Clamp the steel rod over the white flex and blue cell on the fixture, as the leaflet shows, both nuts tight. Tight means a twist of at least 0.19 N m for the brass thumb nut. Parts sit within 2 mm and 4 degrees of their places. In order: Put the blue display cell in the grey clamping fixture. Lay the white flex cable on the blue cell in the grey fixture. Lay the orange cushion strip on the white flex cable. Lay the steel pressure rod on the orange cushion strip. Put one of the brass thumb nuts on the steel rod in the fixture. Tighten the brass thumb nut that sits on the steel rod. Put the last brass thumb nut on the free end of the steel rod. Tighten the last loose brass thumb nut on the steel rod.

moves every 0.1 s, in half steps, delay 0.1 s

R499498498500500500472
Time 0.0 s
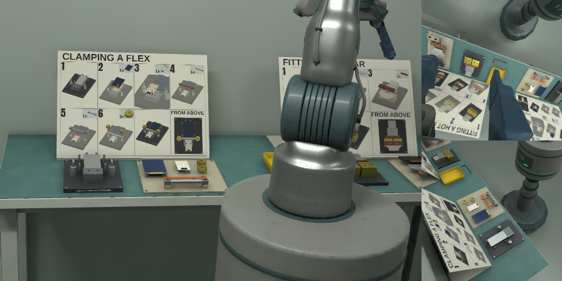C520 R591598661500600500403500476090e565497576

R488502499502500500500
R471510501506500501500
R446522503512500503500
R424534506517500504500
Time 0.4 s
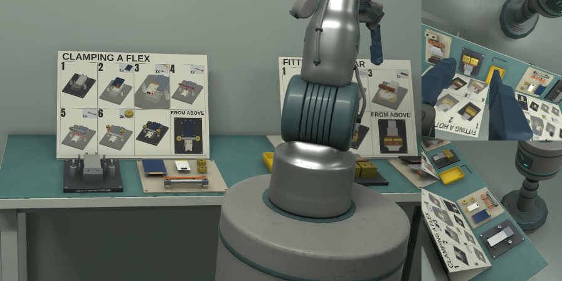C520 R588600661499600502403500476062e564497576

R407544509519502507500
R396548511521502507500
R392550512523502508500
R392550511522502510500
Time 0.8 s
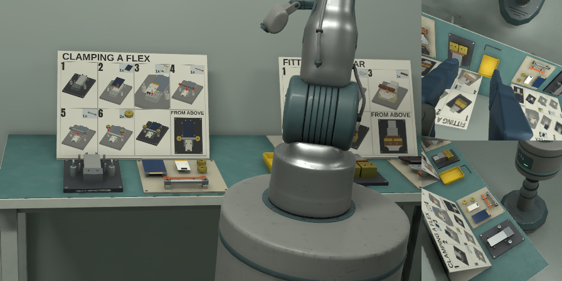C520 R569609664496599515403499477062e560496573

R392550511520502509500
R392550512521502509500
R391550512521502509500
R391550511521502509500
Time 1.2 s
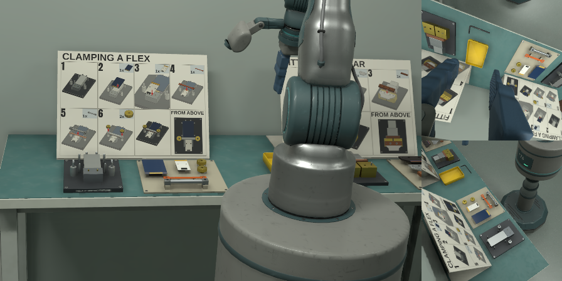C520 R550619666492596527402498478062e554496575

R391550511519502508500
R391550512519500508500
R392550511519500508500
R392550511519502506500
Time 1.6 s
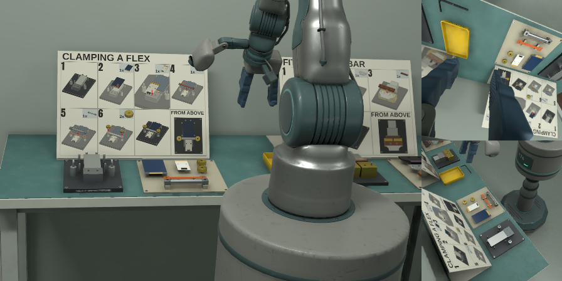C520 R528630669488591539402496479062e547499581

R392548511521502506500
R388544513521502506500
R384542513521502506500
R386546514523502506500
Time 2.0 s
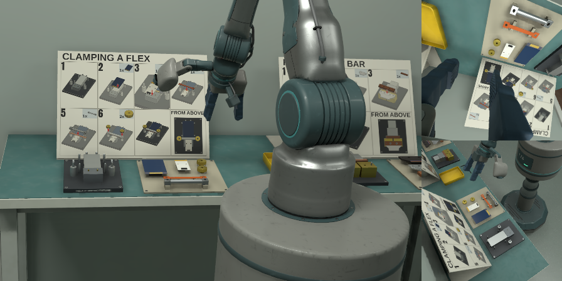C520 R508641671486585551402496480062e535505590

R388548513525500506500
R390548514525500506500
R394552513527502507500
R401560512527502508500
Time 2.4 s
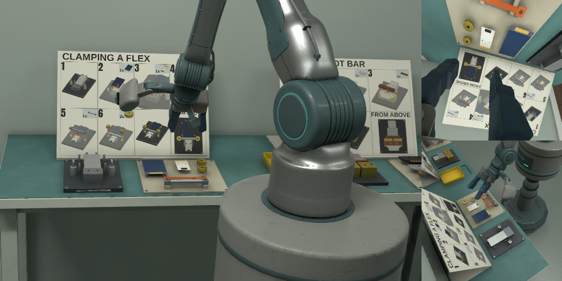C520 R482652675484574566402496481062e518516597

R416566509523502508500
R436568509519500507500
R461560505514500504500
R484546502508500503500
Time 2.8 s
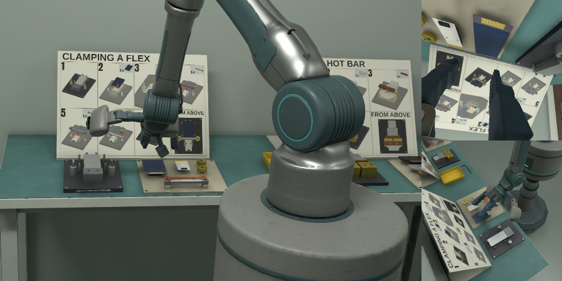C520 R467666677483563576402495482062e500533603

R496526500
hold
hold
hold
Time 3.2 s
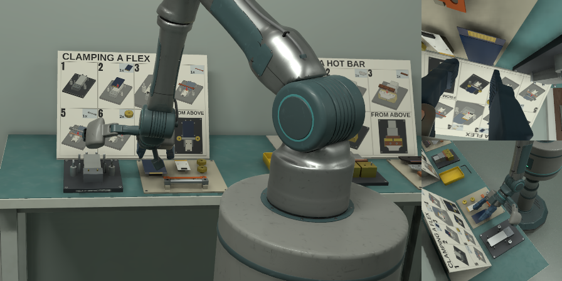C520 R465671677482561577402494482062e495540605

hold
hold
hold
R504496498
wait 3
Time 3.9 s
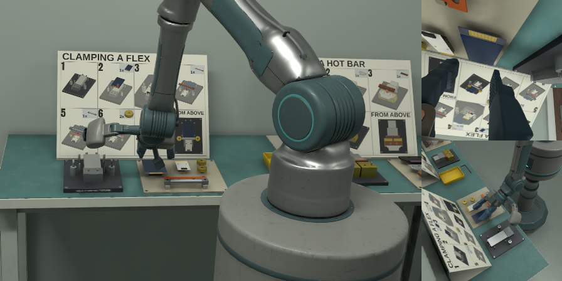C520 R466671677482561577402494482062e496540605

R500506496
R499516494
R498522496
R500520498
R502516498
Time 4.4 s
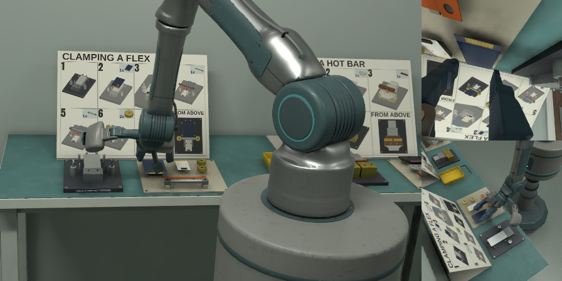C520 R465673676482561577402494482062e494542606

R504512498
R502508498
R502504498
R502500498
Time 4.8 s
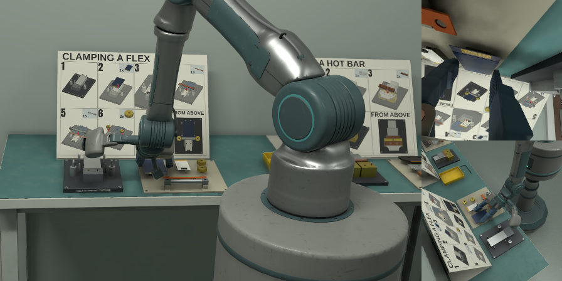C520 R465677676482561577402494482062e493545607

hold
hold
R502498498500500502483
hold
hold
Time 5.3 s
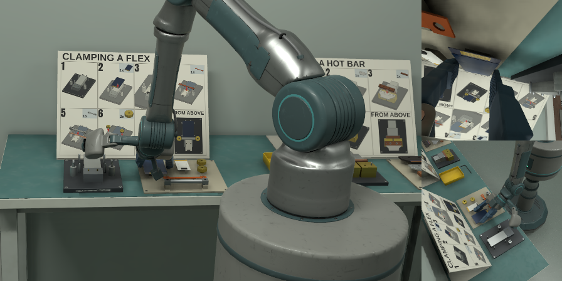C520 R465678676482561577402494482062e493546607

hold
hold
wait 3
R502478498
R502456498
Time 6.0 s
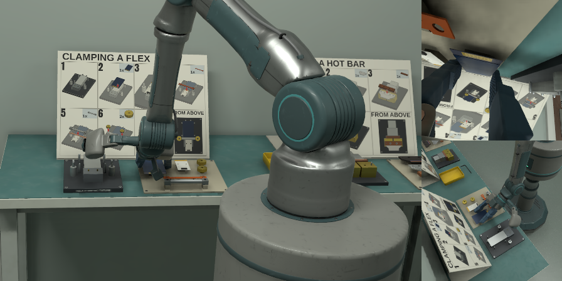C520 R465678676482561577402494482057e493546607

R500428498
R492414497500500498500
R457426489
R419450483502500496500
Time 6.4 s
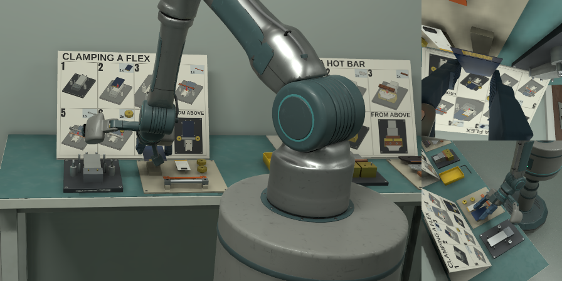C520 R465668676482561577402493482058e497536603

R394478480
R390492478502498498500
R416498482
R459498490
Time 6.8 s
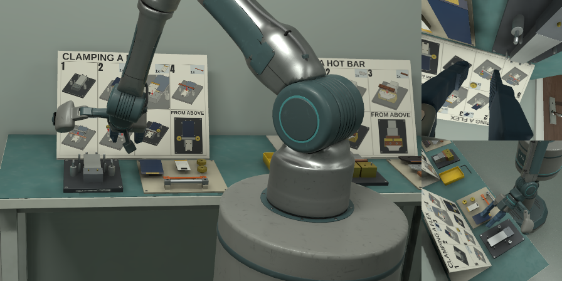C520 R448660673483561578402496482045e489535594

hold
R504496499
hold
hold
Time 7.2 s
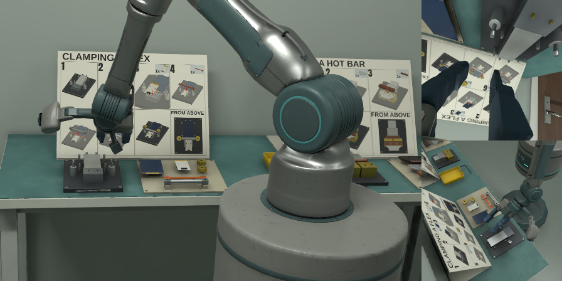C520 R440660671483560578402496481045e487536593

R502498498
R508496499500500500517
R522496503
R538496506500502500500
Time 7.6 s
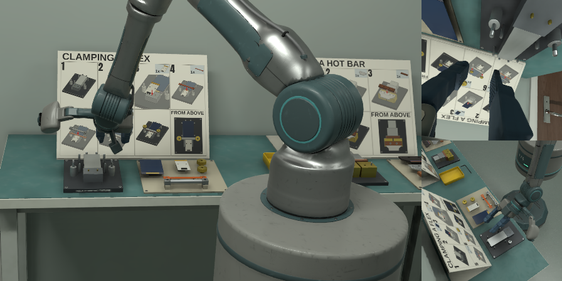C520 R440660671482560578402496481045e487536592

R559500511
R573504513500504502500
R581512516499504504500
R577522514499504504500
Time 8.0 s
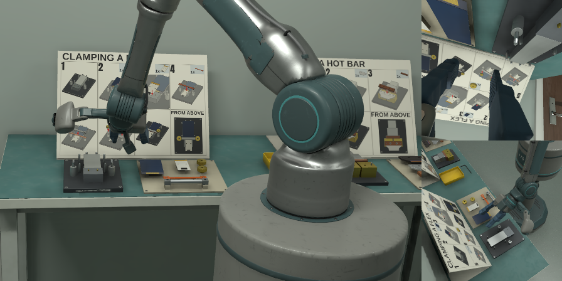C520 R450660673483561578402496482062e491534596

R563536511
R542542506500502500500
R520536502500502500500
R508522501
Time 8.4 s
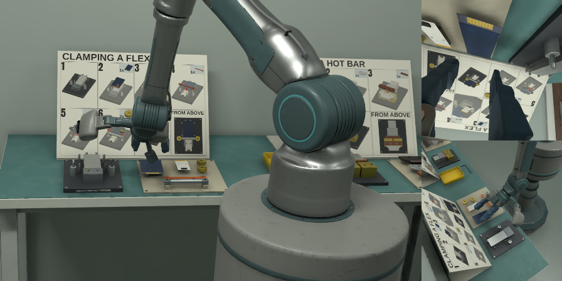C520 R462667676483561578402494484062e495537602

R504510498
hold
hold
R502496498
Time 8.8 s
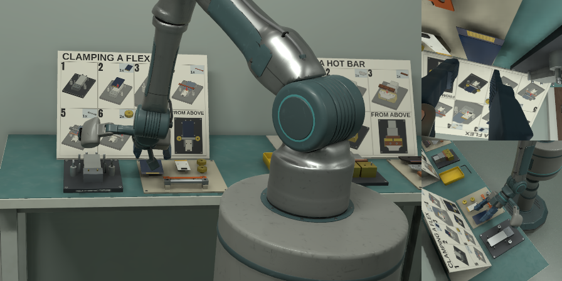C520 R463671676484561578401494484062e494540604

hold
R502504498
R502516498500502500500
R502522498
R502522498
R504516500
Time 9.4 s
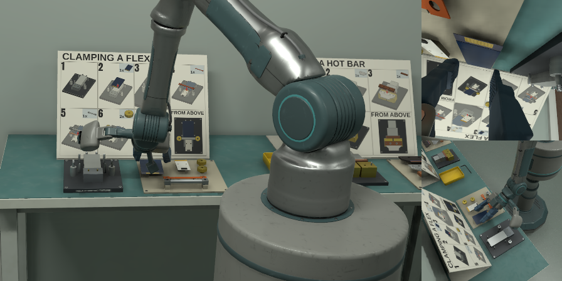C520 R463674676485561578401494485062e492543605

R504512500
R502508500
R500504498
R502502498
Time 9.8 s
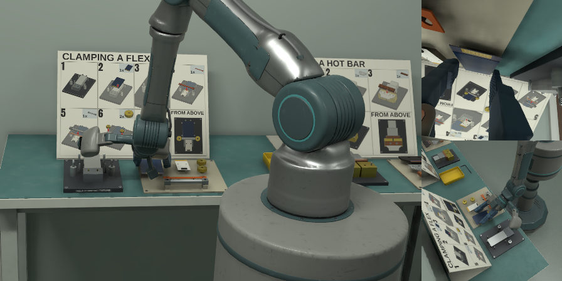C520 R463677676485561578401494485062e492546606

hold
hold
hold
R502496498500500500483
hold
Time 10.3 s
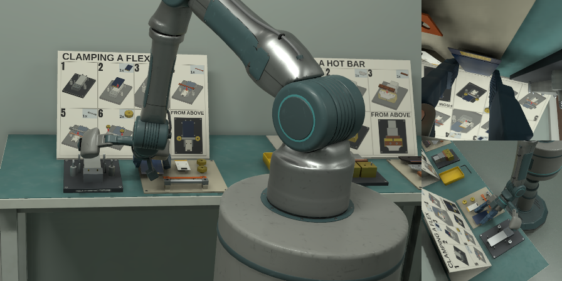C520 R463678676485561578401494485062e491546606

hold
hold
R502498498
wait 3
R502480498
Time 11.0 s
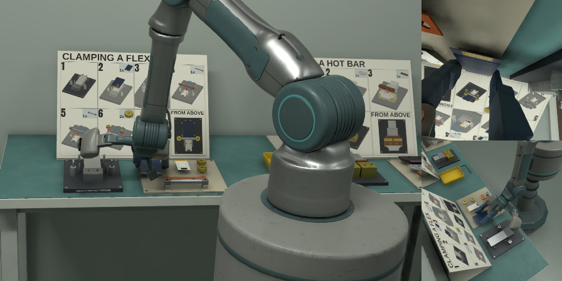C520 R463678676485561578401494485057e491546606

R502458498
R500430498
R492416495
R461426491500498500500
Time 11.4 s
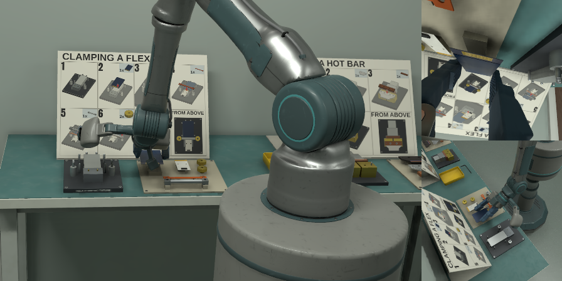C520 R463671676485561578401494485057e494540604

R425448484500496498500
R399474480
R392490477502496498500
R392500476502496502500
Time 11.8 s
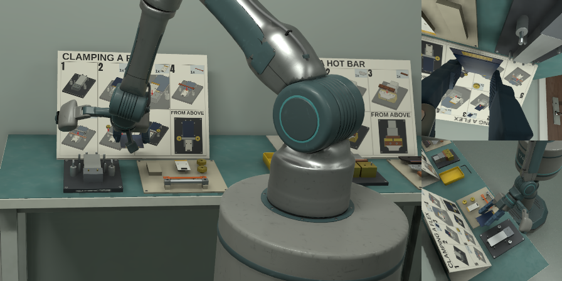C520 R447660673484561578401495484057e491534595

R398508478
R418526482
R443540487500498502500
R473542493
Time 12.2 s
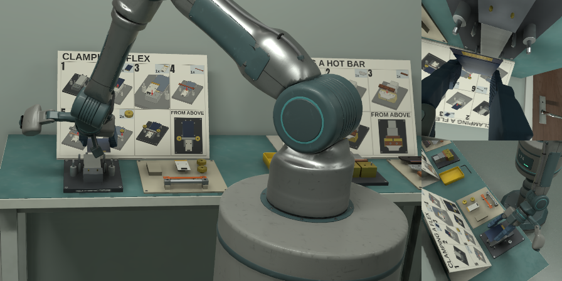C520 R428664669483560578402495483057e481541590

R492532497500498502500
R502518498
hold
hold
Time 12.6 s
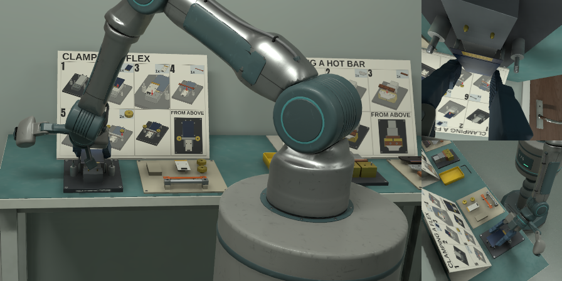C520 R426670669482560578402494482057e477548591

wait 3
R504500498
R504504498498502500500
R504508498
R502506498
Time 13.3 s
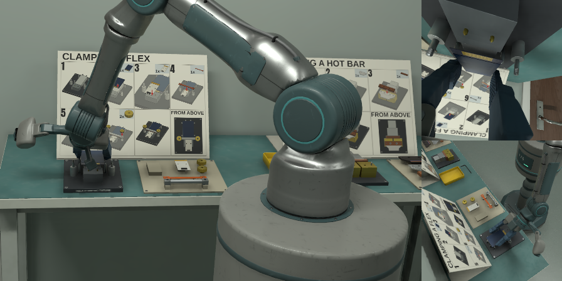C520 R426671669483561577402494483057e477548591

R502506498
R502504498
R502504500
R502502500
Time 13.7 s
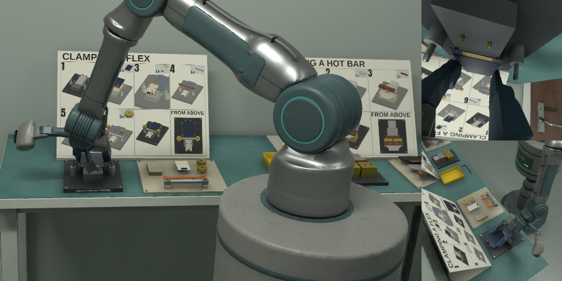C520 R426673669483561577402494483057e477550591

hold
R502498500
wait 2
R502498500500500500514
R502498500500500500505
hold
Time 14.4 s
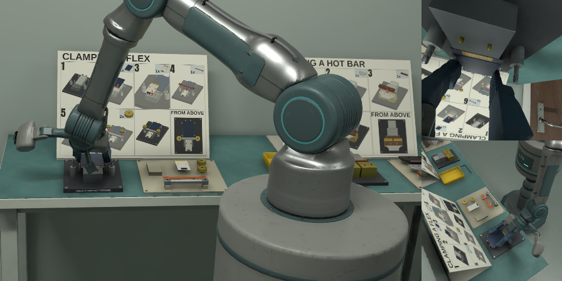C520 R426673669483561577402494483057e477550592

hold
R502486498
R502470498
R508450499
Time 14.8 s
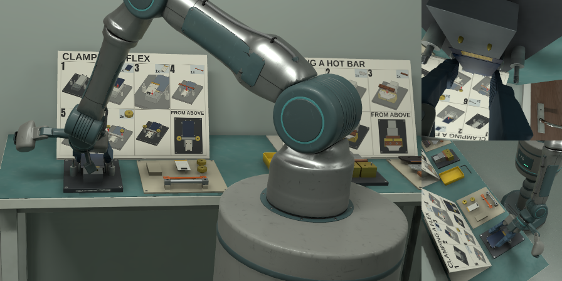C520 R426673669483561577402494483062e477550592

R522434500502500498500
R548434503504498496500
R580456505505498494500
R602480507503498494500
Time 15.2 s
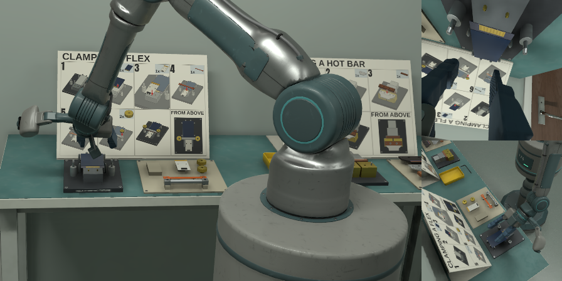C520 R428663669483561578402495482062e482540590

R610494511503498494500
R610496511503498496500
R610498509
R609498508
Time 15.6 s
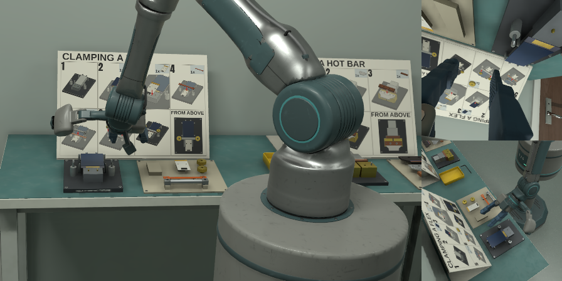C520 R450660671483559579402499479062e491533594

R609500508
R608504510499502504500
R609512508499502506500
R594524508497504506500
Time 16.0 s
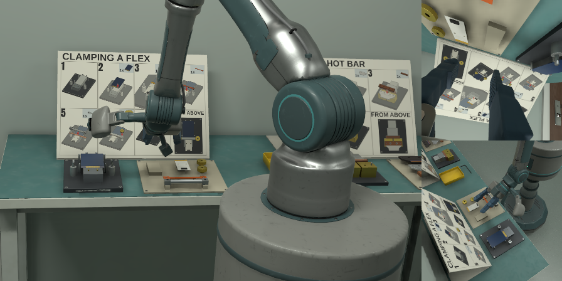C520 R472660673482559579402498479062e501530601

R574540505497504506500
R548546503
R526540501500502502500
R508524499
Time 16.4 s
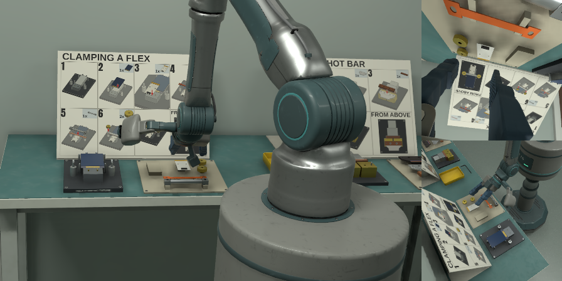C520 R487667675481560578402494481062e508534610

R502510496
hold
hold
R502506500502500500475
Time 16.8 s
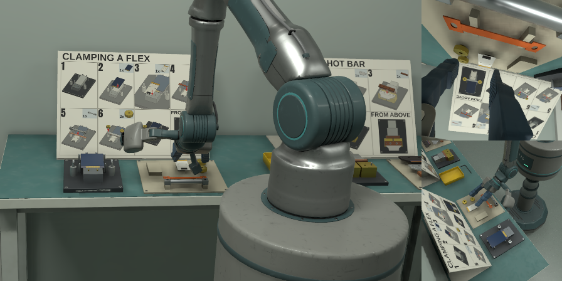C520 R488671675482560578402494482062e508537612

R500516500
R500524498
R500522498
R502516498
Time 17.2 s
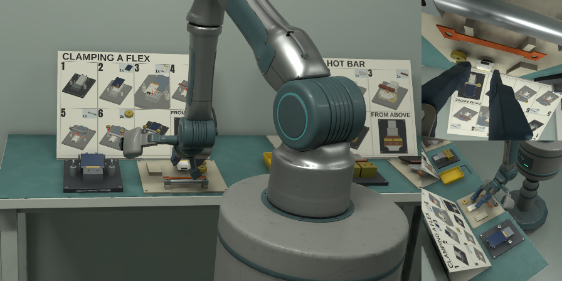C520 R488675675482559578402494482037e506541614

R502512498
R502508498
R502506498
hold
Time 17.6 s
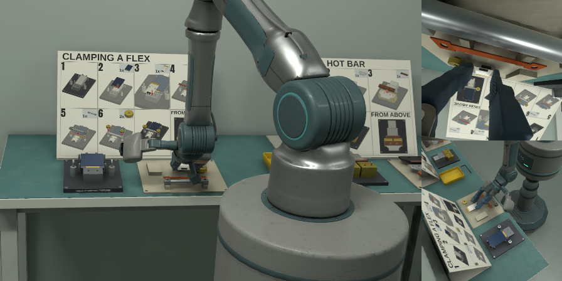C520 R488677675482559578402494482037e505544615

hold
hold
R502496498500500500487
hold
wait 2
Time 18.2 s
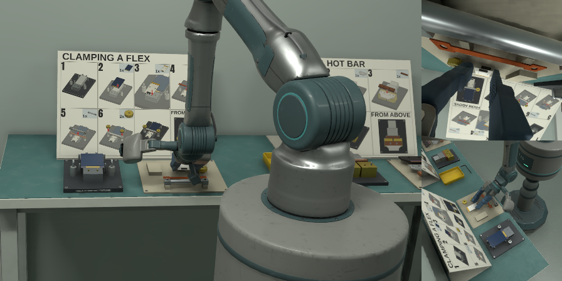C520 R488678675482559578402494482037e505544615

hold
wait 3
R502480498
R502458498
R500430498
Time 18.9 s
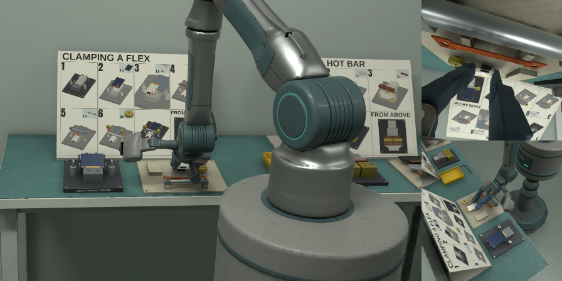C520 R488677675482559578402494482033e505543615

R493414493
R465424476500498498500
R432450456500498496500
R408476445501498494500
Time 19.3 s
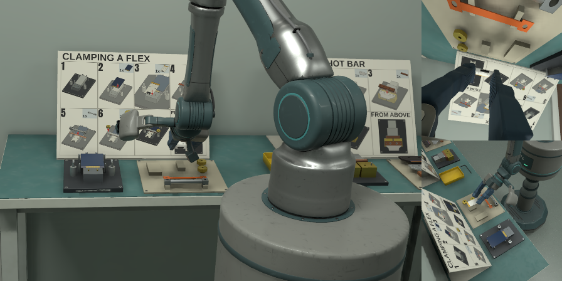C520 R485662673481560578402494481033e508530606

R401490442501498496500
R402496440500496498500
R403498439
R403496440
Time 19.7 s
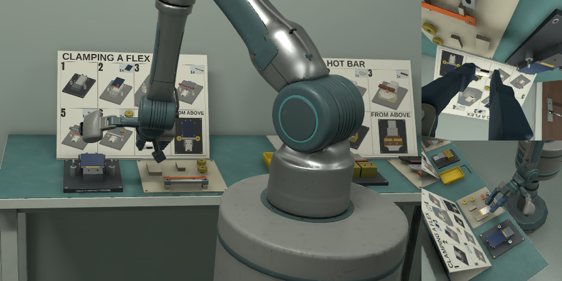C520 R463660660482560578402498479033e495528594

R403498439500500502500
R403502439499500504500
R407510443499502506500
R425526453
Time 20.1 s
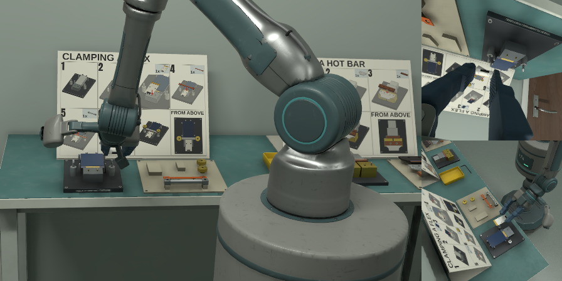C520 R443660648482560578402496480033e484531582

R448540468499500504500
R476544485499500504500
R493536495
R502518498
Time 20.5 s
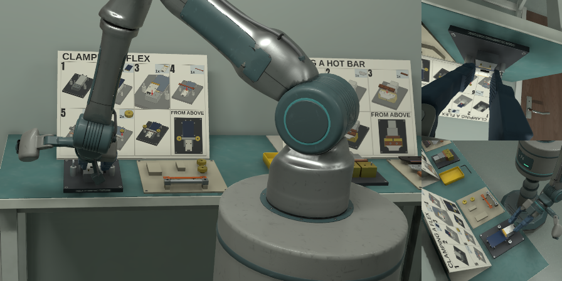C520 R434667643482560578402494481033e475539577

hold
hold
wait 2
R502500498500498500500
R502502496500494500500
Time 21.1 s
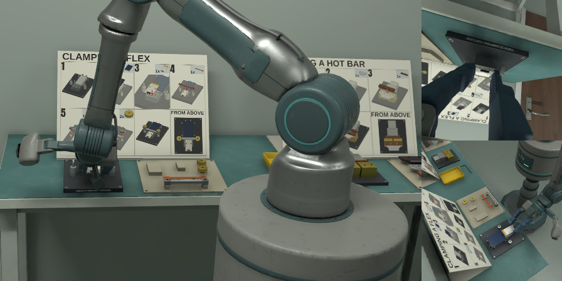C520 R434670643481560578402494481033e474541578

R502504496500492500500
R502504496
R502504498
R502504498
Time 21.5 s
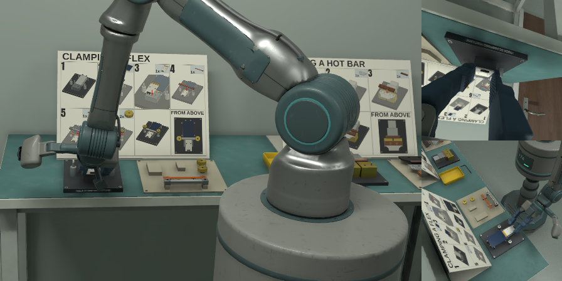C520 R434671642478560577403494477033e474541579

R502504498
R502502498
R502500498
hold
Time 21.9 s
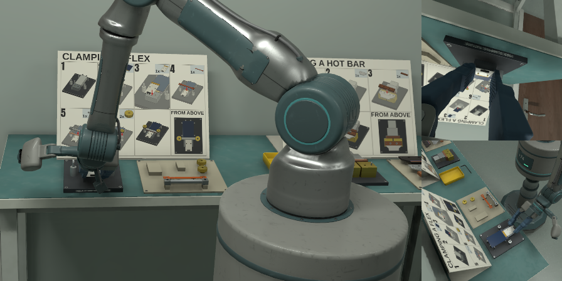C520 R434673642478560577403494477033e474543579

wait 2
R502498500500500500515
R502498500500500500505
hold
R502496498
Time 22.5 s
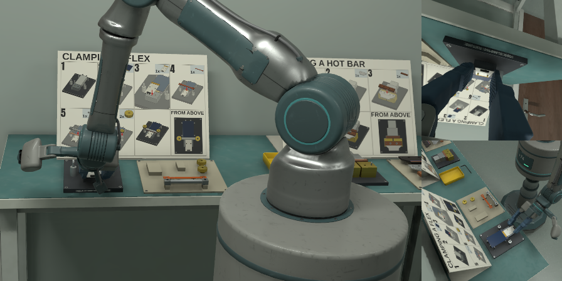C520 R434673642478560577403494477036e474543579

hold
hold
R502486498
R500468498
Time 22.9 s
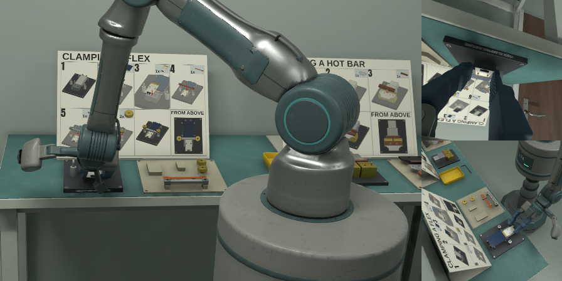C520 R434673642478560577403494477038e474543579

R508450499496496497500
R522438501491490491500
R545444510485480481500
R568466517475468472500
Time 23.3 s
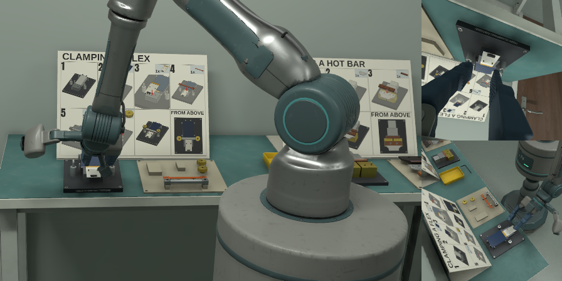C520 R435665642478562575403496474038e479534578

R587488522470460466500
R595500522468456467500
R593502521471454470500
R593504519471454471500
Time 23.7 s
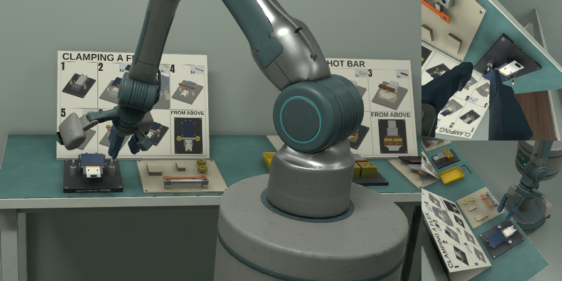C520 R453661647475581553416509446038e496522586

R593502519473452473500
R592502520474452475500
R596504523476450476500
R598506520475448476500
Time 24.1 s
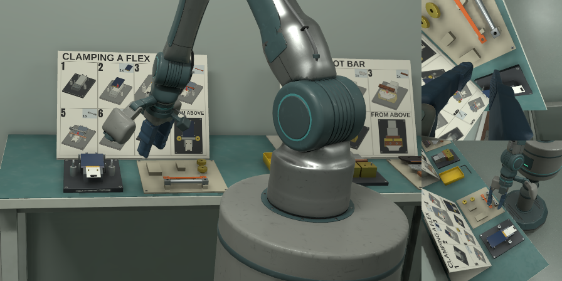C520 R470661651478593529442511419038e511517594

R600506520475446478500
R599504521475442476500
R598506521475440477500
R598514520473440476500
